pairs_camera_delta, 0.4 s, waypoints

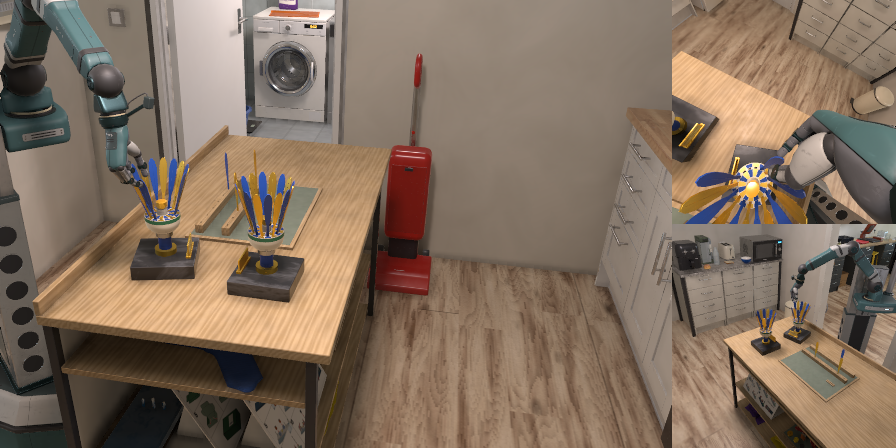R -466 -110 1546, 33 55 76, -28 83 -48, 6, tips 15 32 124, 15 62 125, 7 43 71. Base. Camera 882, 3 -89 -45

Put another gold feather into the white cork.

position x=+19 y=-44 z=+22 rotation rx=-2.2 ry=-6.3 rz=-4.9 grip=+3 thumb thumb_x=+0 thumb_y=-2 thumb_z=+0 index index_x=+0 index_y=+2 index_z=+0 middle middle_x=+0 middle_y=+0 middle_z=+3 | base forward=+0 left=+0 turn_left=+0.0
